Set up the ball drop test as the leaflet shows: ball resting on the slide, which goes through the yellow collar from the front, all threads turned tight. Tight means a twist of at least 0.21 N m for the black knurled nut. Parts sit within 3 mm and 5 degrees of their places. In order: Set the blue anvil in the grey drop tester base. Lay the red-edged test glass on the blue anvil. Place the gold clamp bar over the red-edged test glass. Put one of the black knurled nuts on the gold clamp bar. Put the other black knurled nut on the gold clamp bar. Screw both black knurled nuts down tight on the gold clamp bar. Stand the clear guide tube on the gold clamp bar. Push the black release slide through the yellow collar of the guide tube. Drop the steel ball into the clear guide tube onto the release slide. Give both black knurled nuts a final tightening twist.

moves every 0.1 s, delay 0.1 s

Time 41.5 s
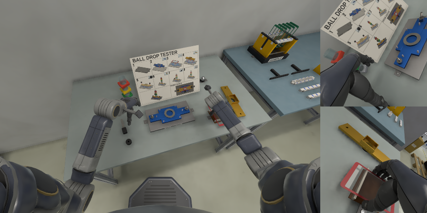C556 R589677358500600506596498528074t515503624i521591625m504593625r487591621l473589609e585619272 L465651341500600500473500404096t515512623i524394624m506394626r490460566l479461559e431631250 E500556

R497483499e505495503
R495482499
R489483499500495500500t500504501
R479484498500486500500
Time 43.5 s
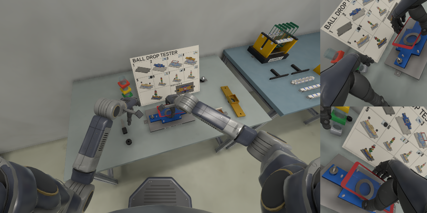C556 R513664355495600500473499596072t515503625i521590625m504591625r487591622l473587609e587612283 L465651341500600500474500404096t515512623i524394624m506394626r490460566l479461559e431631250 E500556

R500506499
hold
L500500499
hold
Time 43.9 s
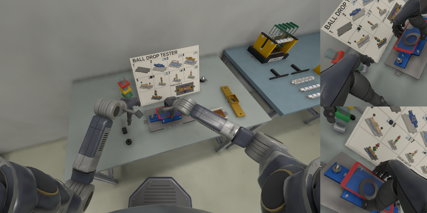C556 R512668355495600500472498596072t516503624i521590625m504591625r487591622l473587609e586613283 L465651341500600500474500404096t515512623i524394624m506394626r490460566l479461559e431631250 E500556

hold
R500504499500500498500
R500509499501499496500
R499510500501499496500
R500509500500500497500
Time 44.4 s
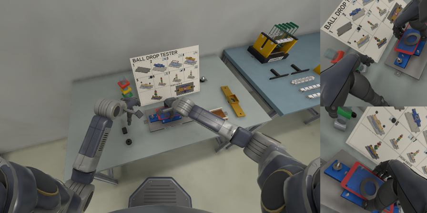C556 R513671355498600501471499596072t516503624i521590625m504591625r487591622l473587609e585613283 L465651341500600500473500404096t515512623i524394624m506394626r490460566l479461559e431631250 E500556

R500507499
R500505499
R500503499
hold
